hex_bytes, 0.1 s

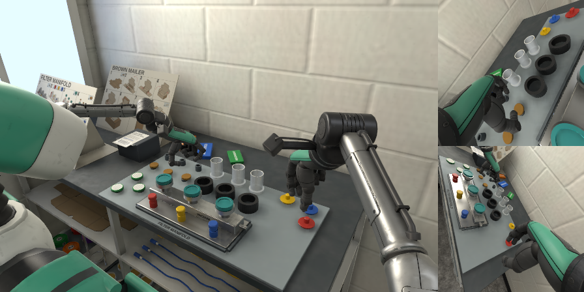R 155 378 508, 1 100 0, -9 0 100, 34, tips 15 22 124, 24 71 126, 6 72 125, -10 40 66, -22 39 60. L -113 492 844, 0 100 0, -90 0 -43, 26, tips 16 -18 107, 16 -75 107, 6 -44 74, -10 -40 66, -22 -39 59. Base. Camera 564, -1 45 89, 100 2 0

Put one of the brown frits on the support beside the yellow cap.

800800800800800800A5F8008008008008008008008008008008008008008008007D9800859800800800BB68008008008007EF808800800800800800800800800800800800800
